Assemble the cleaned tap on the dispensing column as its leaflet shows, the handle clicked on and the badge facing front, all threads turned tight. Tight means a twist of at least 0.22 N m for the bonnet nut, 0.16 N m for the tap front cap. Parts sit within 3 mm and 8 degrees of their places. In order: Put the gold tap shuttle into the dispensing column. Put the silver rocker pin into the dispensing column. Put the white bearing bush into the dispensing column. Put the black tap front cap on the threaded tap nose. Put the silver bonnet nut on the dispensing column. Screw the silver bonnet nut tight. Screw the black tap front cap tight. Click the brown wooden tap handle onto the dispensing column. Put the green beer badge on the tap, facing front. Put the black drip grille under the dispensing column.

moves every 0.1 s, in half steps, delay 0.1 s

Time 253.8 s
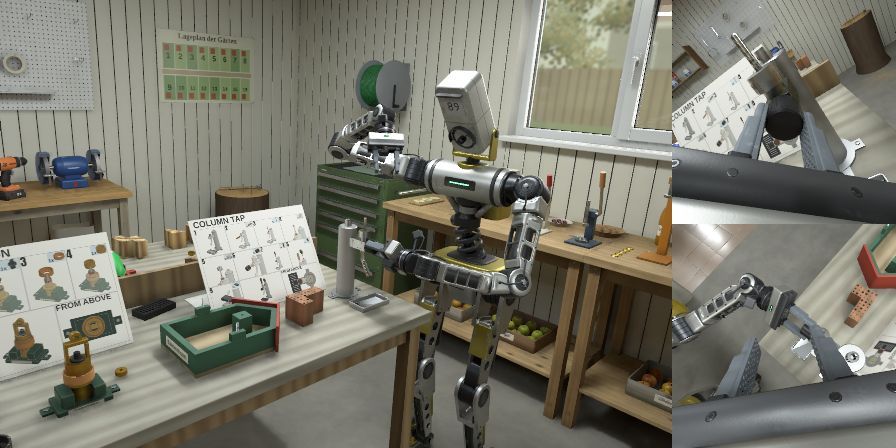C515 R542568645503574433400500495052e508560737 L532624630434500575551574545033e637640607

L498500500476500526500
L498500500461500545500
L500500502468500536500
hold
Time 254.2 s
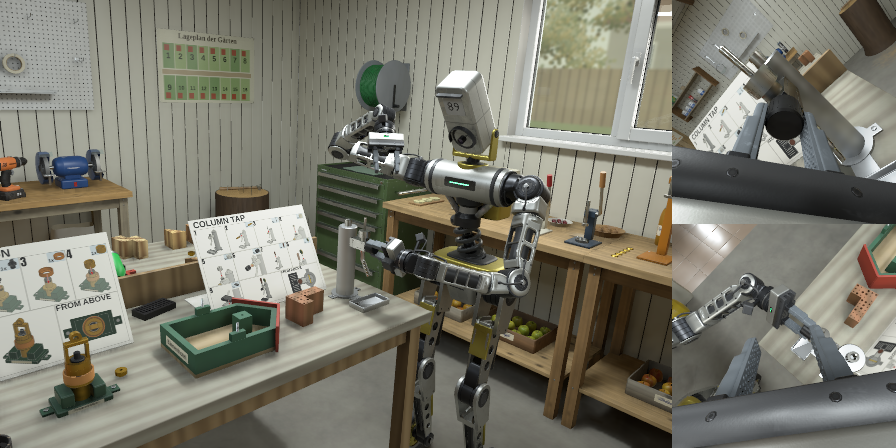C515 R542568645503574433400500495052e508560737 L532624630434500575534589531035e636640608

hold
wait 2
L500500502498502502511
hold
hold
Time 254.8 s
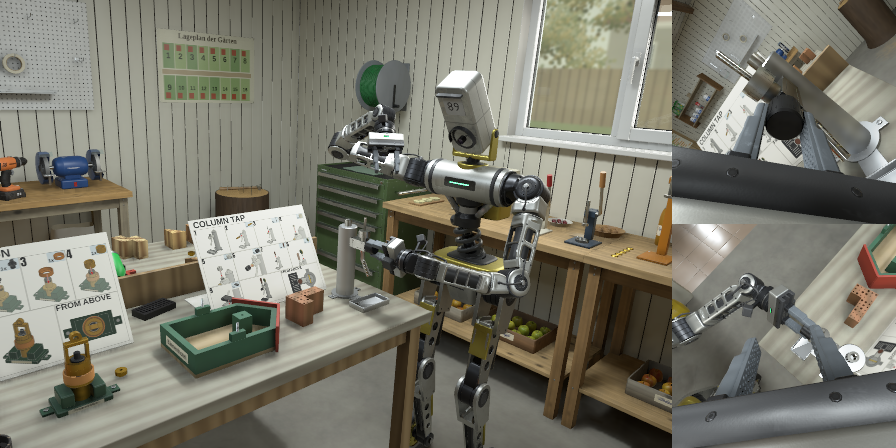C515 R542568645503574433400500495052e508560737 L532624630434500575532590529036e636641608

hold
L500500498506500496500
L500500498528500468500
L500500500550500440500
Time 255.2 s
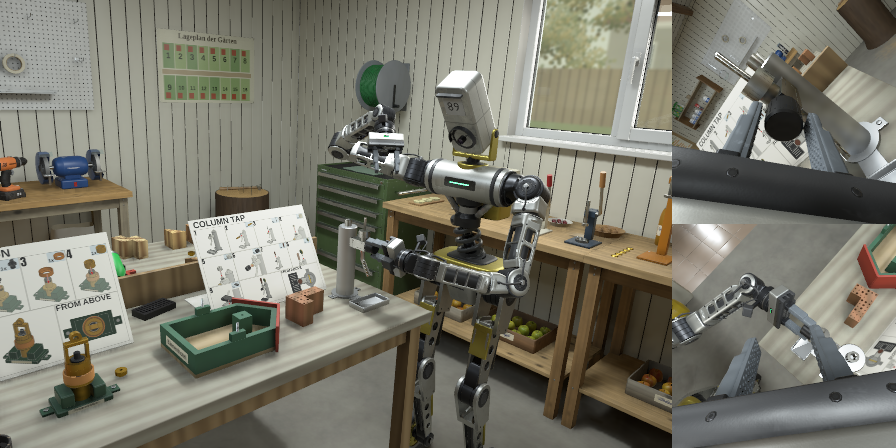C515 R542568645503574433400500495052e508560737 L532624630434499575533590529045e636641608

L500500500561500430500
L500500500565500427500e505498492
L500500500565498427500
L500500500563500428500
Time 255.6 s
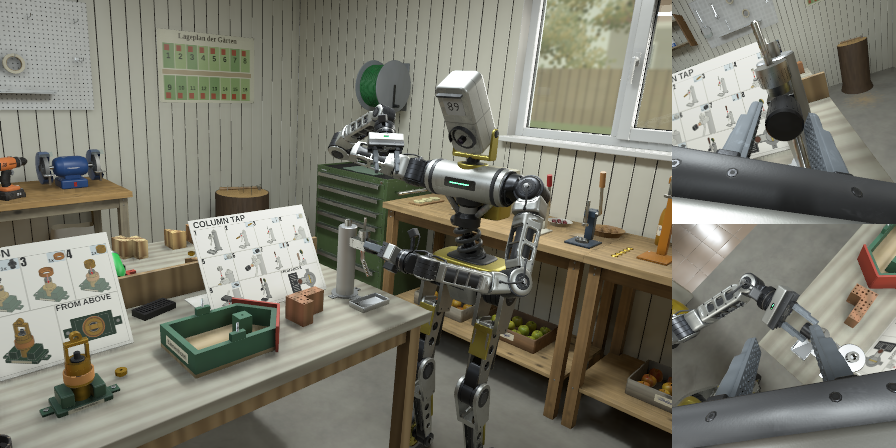C515 R542568645503574433400500495052e508560737 L532624630434500575567545559045e637639605

L500500500563500426500
L500500498565500425500
L500500500565500427500
L500500500565500427500
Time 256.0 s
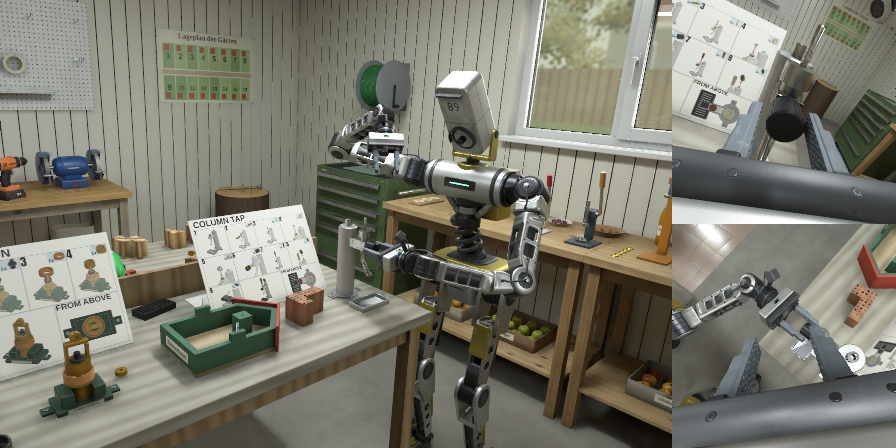C515 R542568645503574433400500495052e508560737 L532624630434500575572473564045e638637602

L500500500565500427500
L500500498559500432500
L500500500537500457500
L500500500513500485500
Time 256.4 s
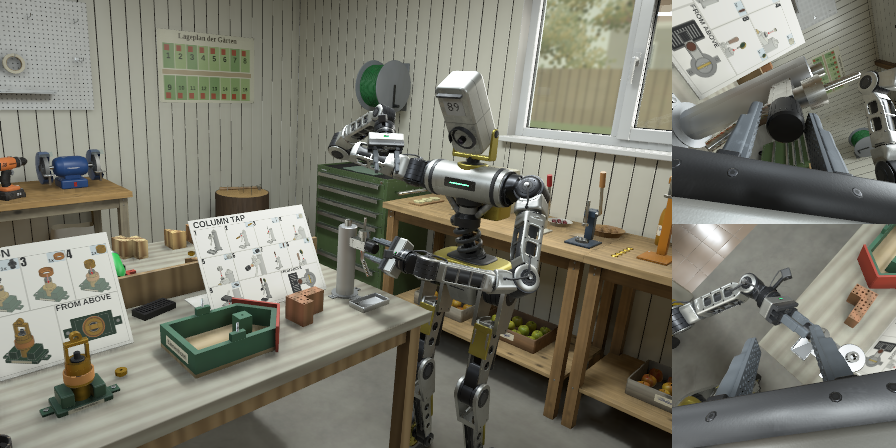C515 R542568645503574433400500495052e508560737 L532624630434500575541416536045e639635598

hold
hold
L500500500500500500460
L500500500500500500460
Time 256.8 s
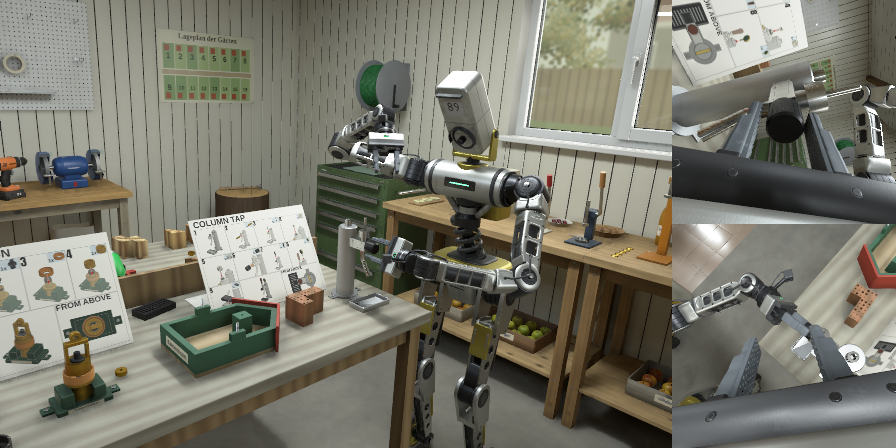C515 R542568645503574433400500495052e508560737 L532624630434500575535412531045e639634598

L500502500498500500466
hold
L500502500494500506500
L500502500468500534500
L500502500440500566500
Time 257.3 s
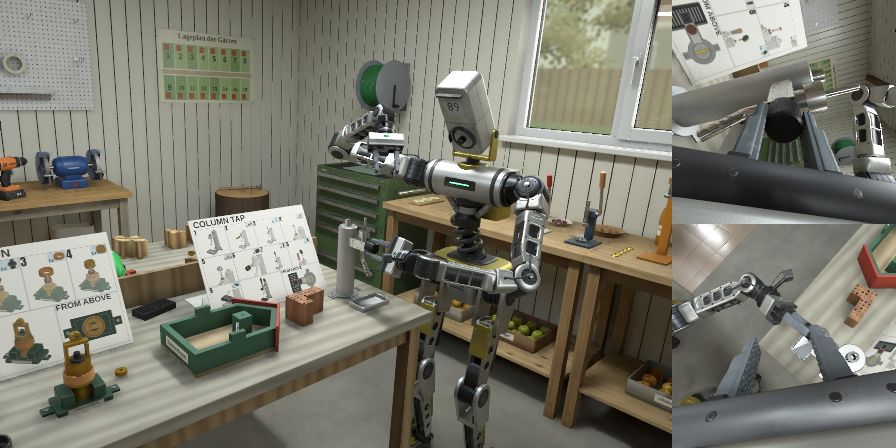C515 R542568645503574433400500495052e508560737 L532624630434499575536412531034e639634598

L502504502429500581500
L500504500431500579500
L498502498453500551500
hold
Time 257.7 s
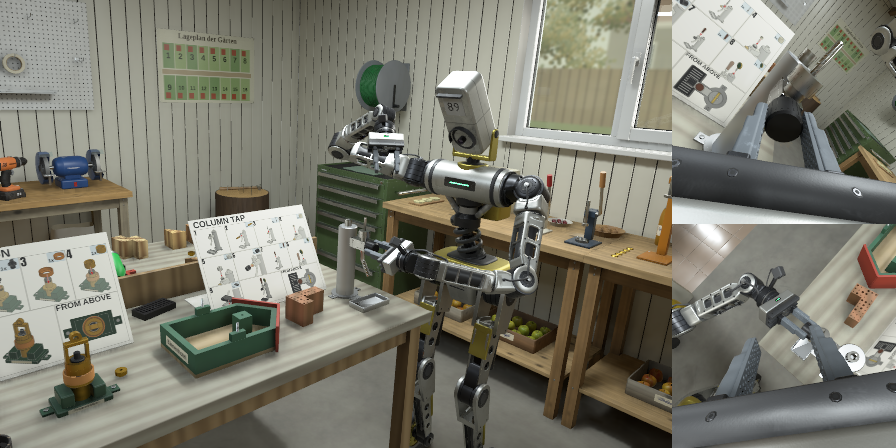C515 R542568646503574433400500495052e508560737 L532624630434500575569463562034e638637601

L498500498496500506500
hold
hold
L498500498468500536500
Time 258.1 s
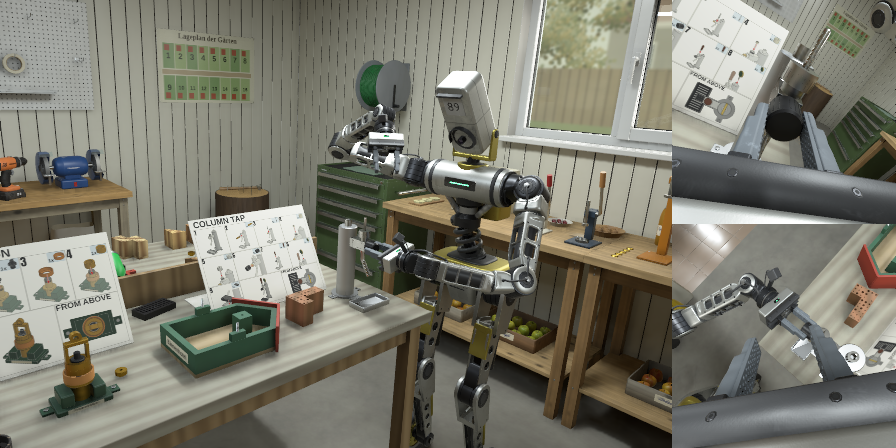C515 R542568646503574433400500495052e508560737 L532624630434500575572473564033e638637602

L498500498439500570500
L498500498426500583500
L498500500429500579500
L498500500455500551500
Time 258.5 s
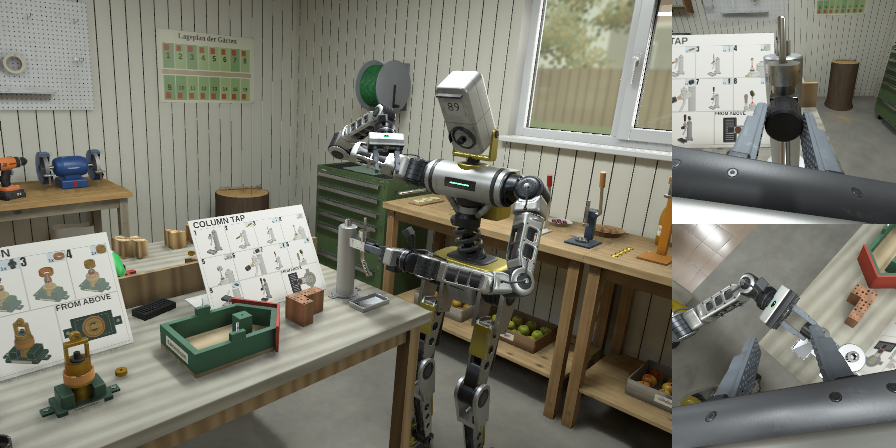C515 R542568646503574433400500495052e508560737 L532624630434501575570534562035e637639604

L498500500483500521500
hold
hold
L498500500468500536500e493506513
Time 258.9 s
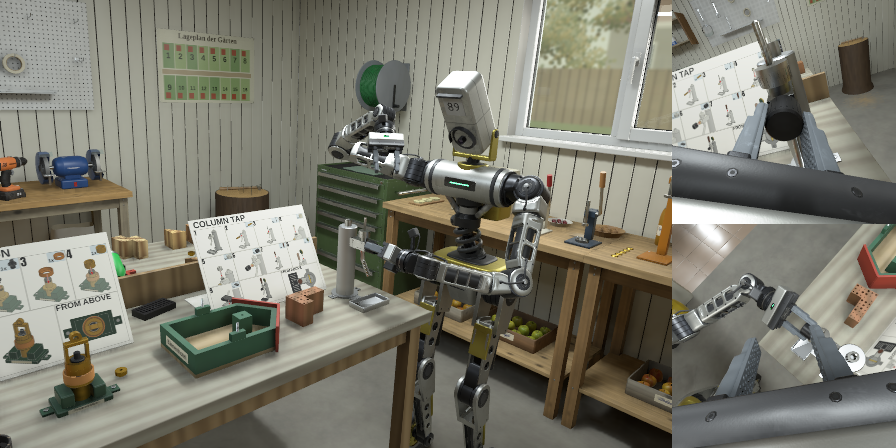C515 R542568645503574433400500495052e508560737 L532624630434500575564552557034e637640605

L498500500437500570500
L498500500427500583500
L500500500431500577500
L500500502455500549500
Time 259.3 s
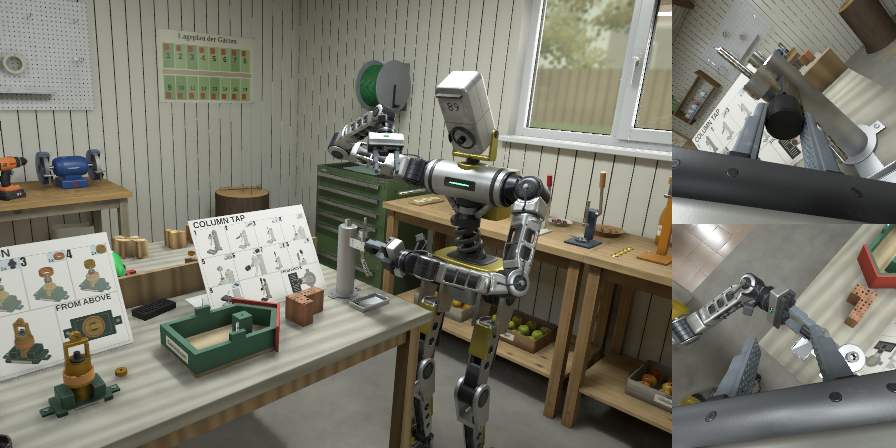C515 R542568645503574433400500495052e508560737 L531624630434500575529592526034e636641608

L502500502483500519500
hold
hold
L502500502496500502519
hold
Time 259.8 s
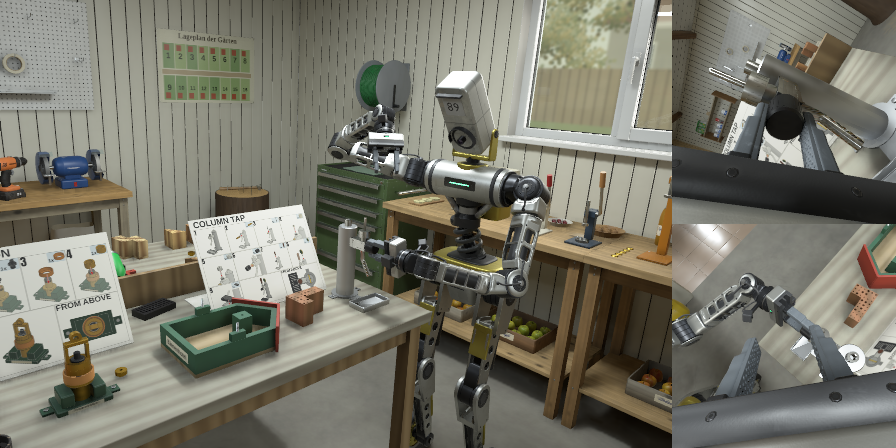C515 R542568645503574433400500495052e508560737 L531624630433500575515598514033e635641609

hold
L500500500500500502500
L504500496
L519500479
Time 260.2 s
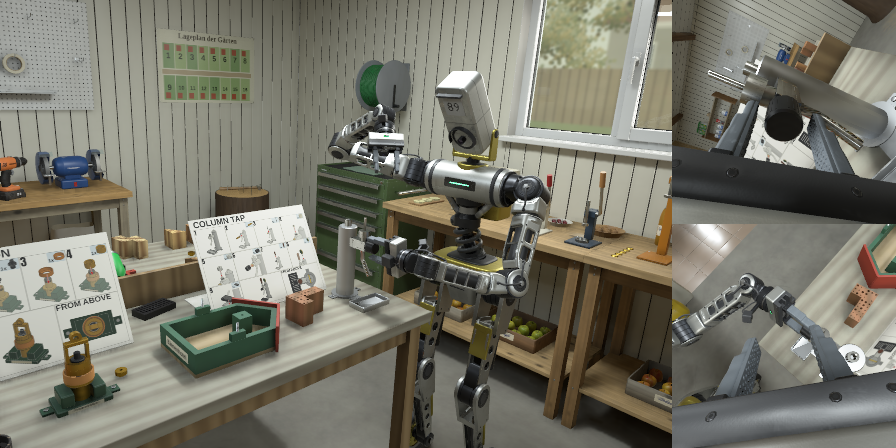C515 R542568645503574433400500495052e508560737 L532624630433500575514598513052e636641609

L537498457
L548494441504494494500
L552486432507488487500
L548478435509482483500
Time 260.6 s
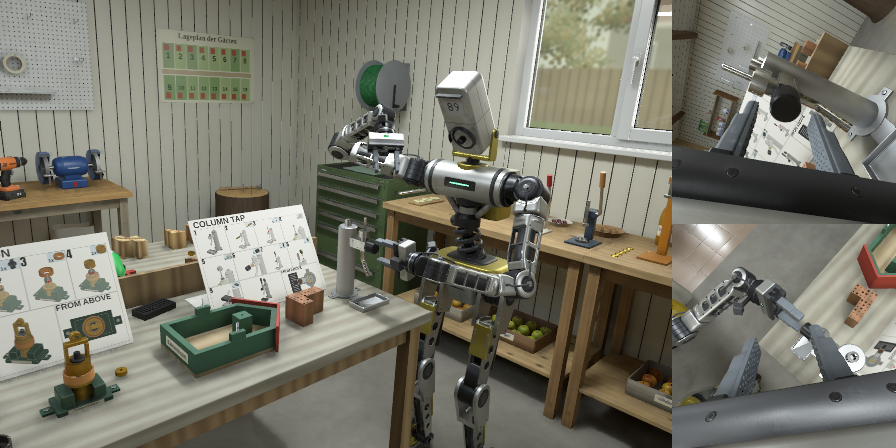C515 R542568645503574433400500495052e508560737 L539624622432500573516598514052e642641606

L540474437511478479500
L536472437512476477500e551486477
L538470437512474477500e551482477
L538472439512474475500
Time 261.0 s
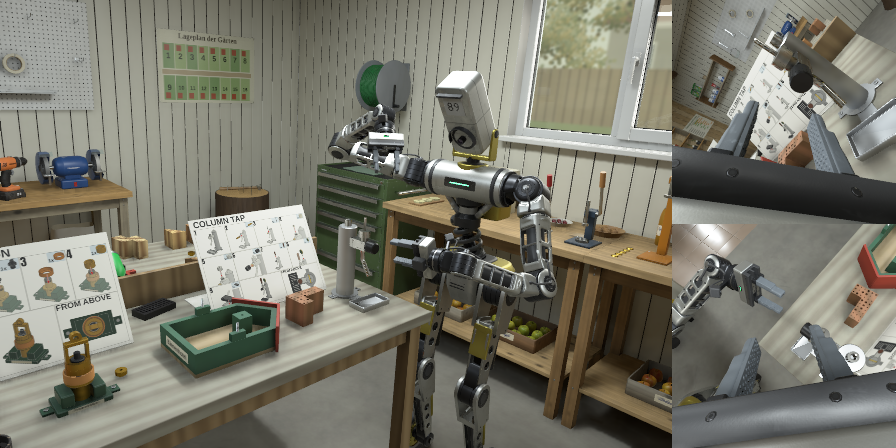C515 R542568645503574433400500495052e508560737 L548618608422506562527593525052e654639600

L538472439514476477500
L538472437512476477500
L540472437512474477500
L538472443512474477500
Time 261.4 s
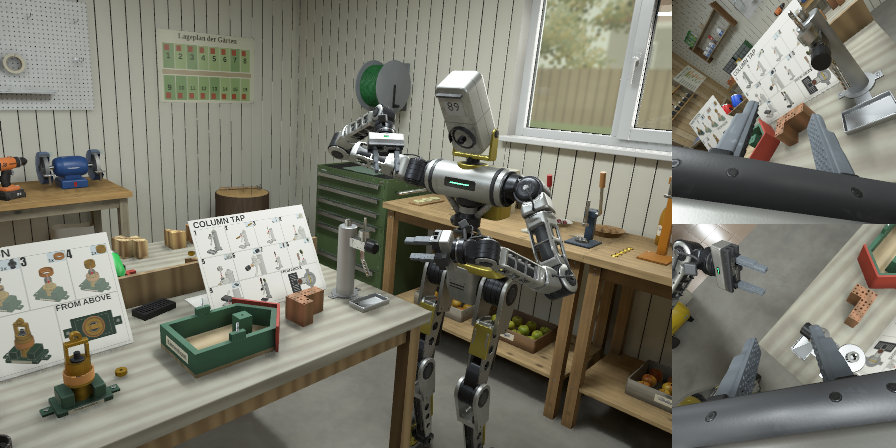C515 R542568645503574433400500495052e508560737 L557612594413516547537584540052e665632593

L537472449514476477500
L533470458514476477500
L532468466514474477500
L530466474516474477500
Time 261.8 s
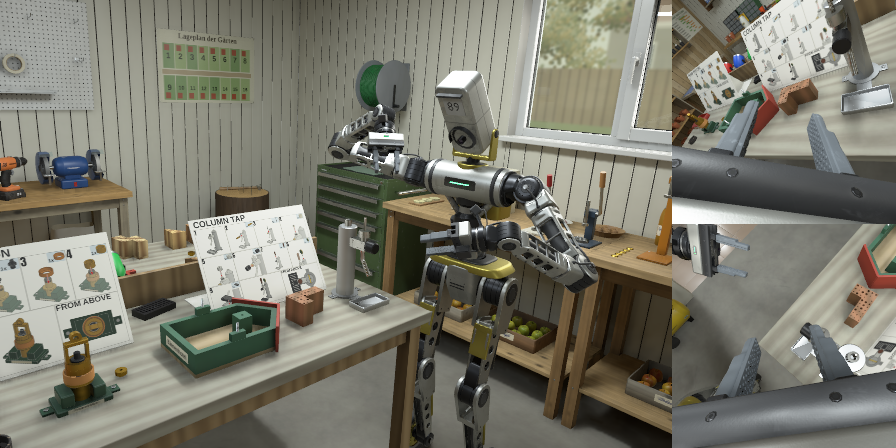C515 R542568645503574433400500495052e508560737 L565606583410528532542572556052e675623588

L529466482516476477500
L525466490516476477500
L522464497517476479500
L520462507519476479500
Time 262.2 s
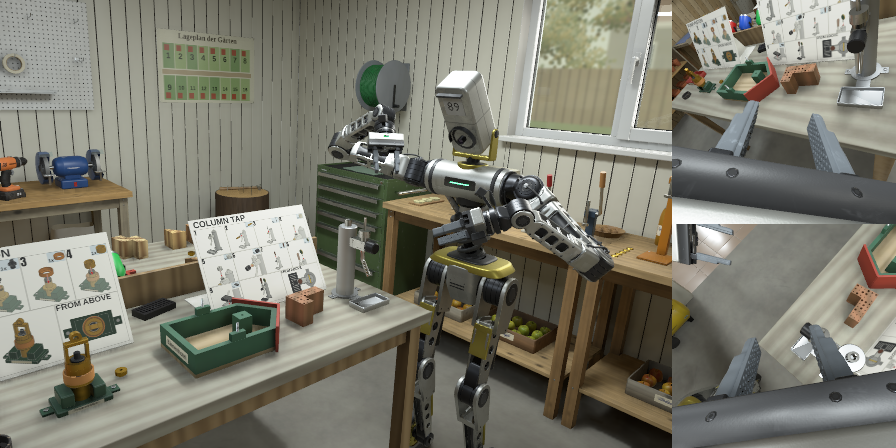C515 R542568645503574433400500495052e508560737 L571598579411541519541557571052e681612583

L519460515519476479500
L516458523519476479500
L512458533521478479500
L511456541523478478500
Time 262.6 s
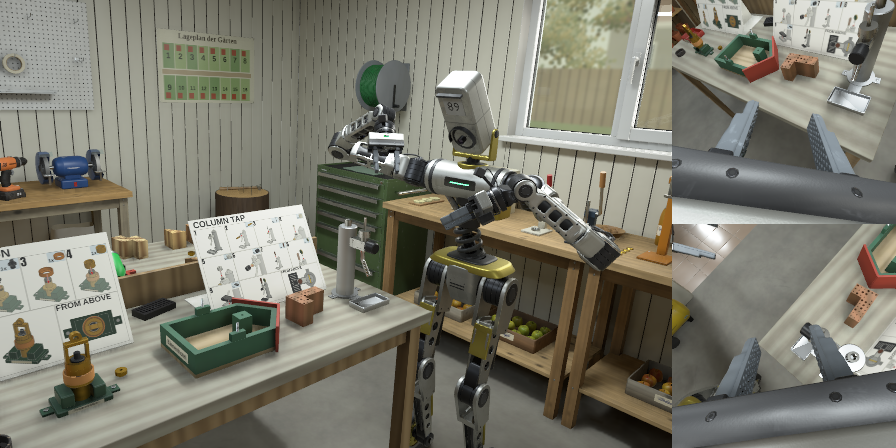C515 R542568645503574433400500495052e508560737 L575590581416553509535540585052e680603578

L507454550521476481500
L504454558521476481500
L502452564523478480500
L501452570523478482500
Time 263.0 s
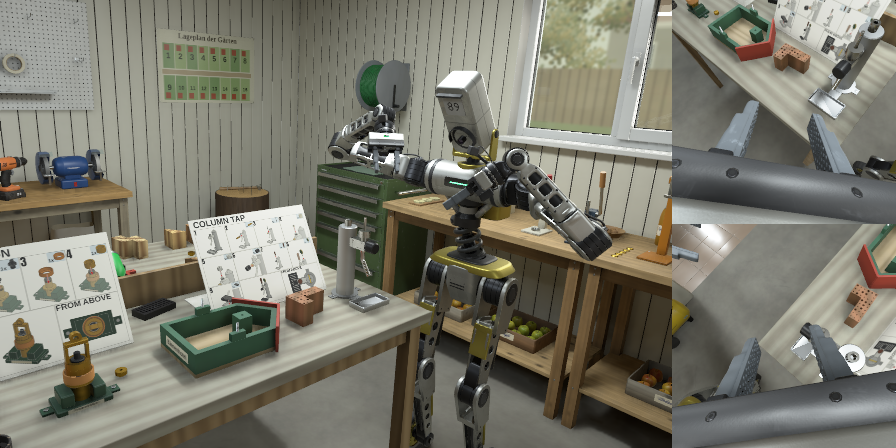C515 R542568645503574433400500495052e508560737 L577580592423564504523521595052e668594573

L501452572523478482500
L500460562519482485500
L499470546513486489500
L500484524508492493500e478470501
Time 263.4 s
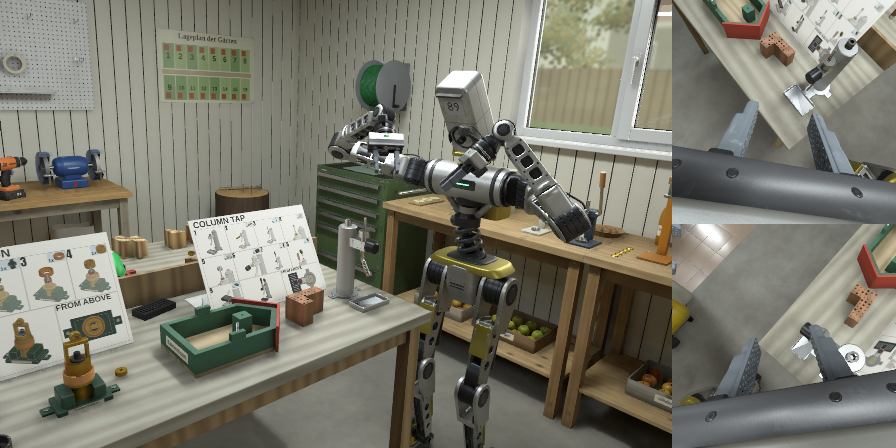C515 R542568646503574433400500495052e508560737 L577570607432573504509504599052e652582571

Le498488500
hold
hold
hold
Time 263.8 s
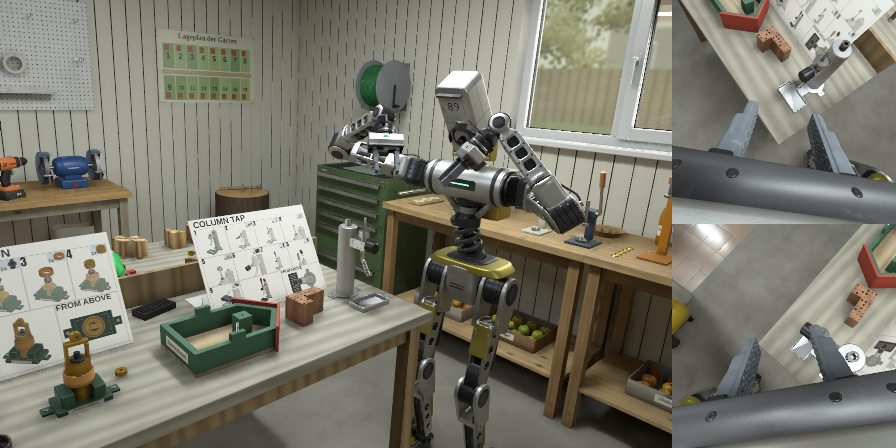C515 R542568645503574433400500495052e508560737 L577568610434575504506500600052e649578571

B500500503
B499500509
B498500515
B498500520
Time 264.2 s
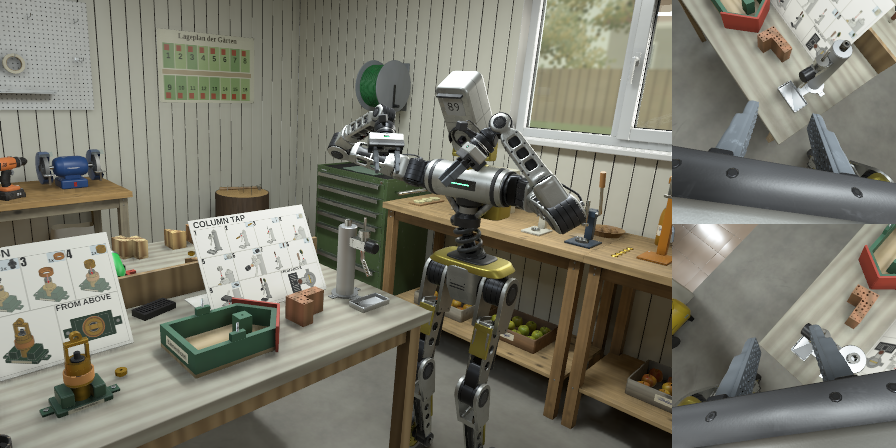C515 R543568645504574433400500494052e507560736 L578568609434575503505500600052e650578571

L502500500 B498500526
B497500532
B496500538
R502500500 B496500543
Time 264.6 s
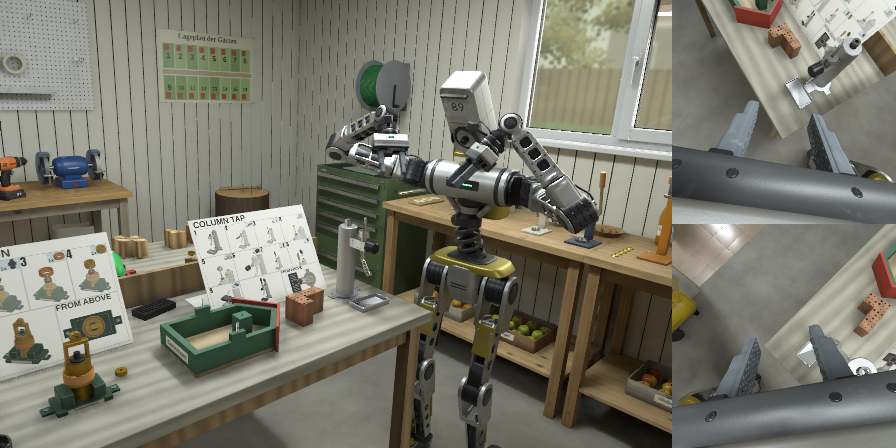C515 R547568639509574434401500486052e505560728 L586568606434575498497500600052e661578574

B496500548
R500500498 B496500553
B495499557
L502500500 B494499562
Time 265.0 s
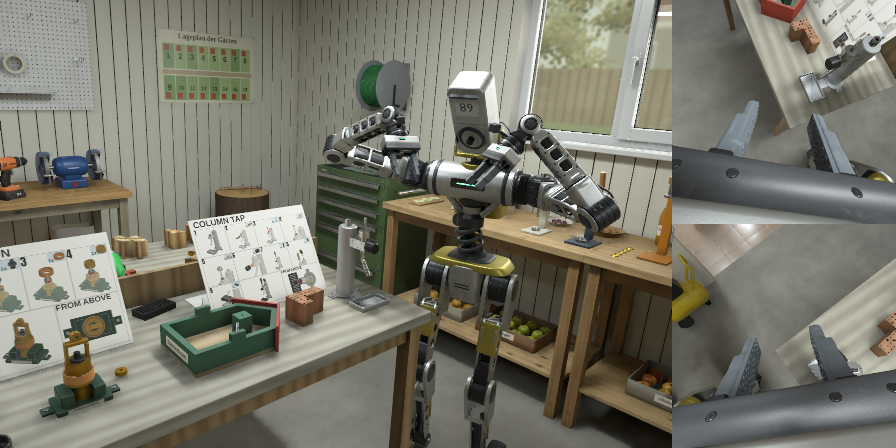C515 R558568629519574436404500472052e503560711 L600568603434575488483500598052e679578582

B494500566
R502500500 B494500569
B493500572
B493499576
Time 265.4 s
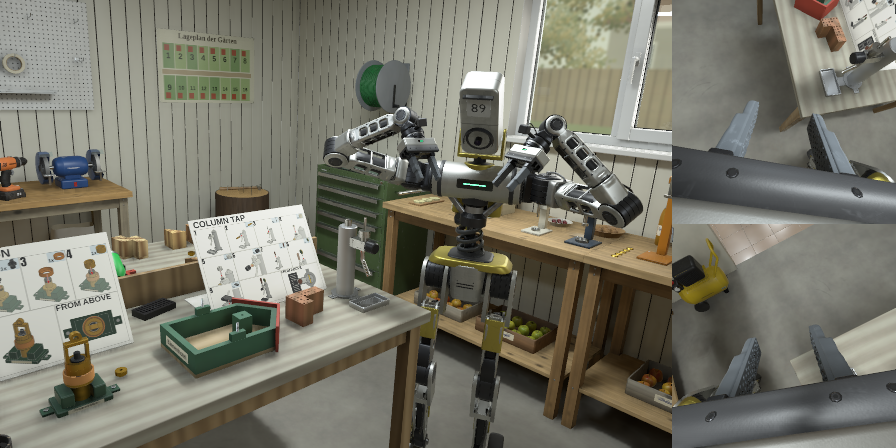C515 R573568619531574441411500454052e503560688 L620568601438575476464500593052e702578596

B493499579
L500500500500498500500 B493499581
B493500582
B493500583
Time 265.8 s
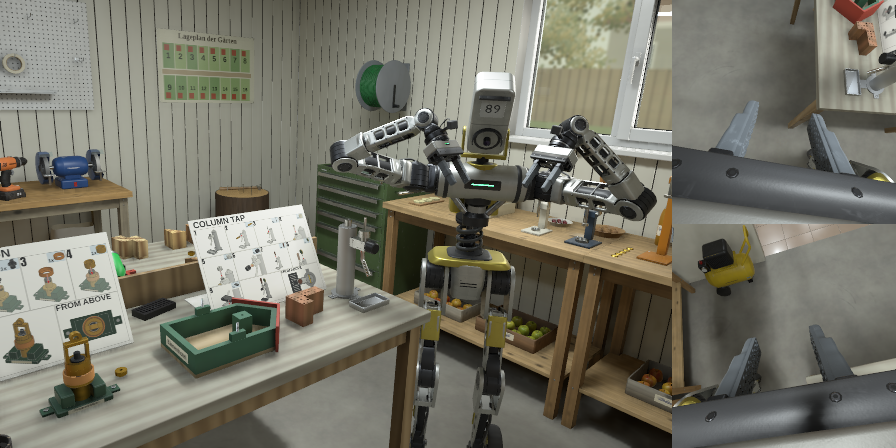C515 R594568611544574450425500434052e510560661 L644568605446575461442500581052e724578620

B492500584
B492499585
B492499585
L500500500 B492499584
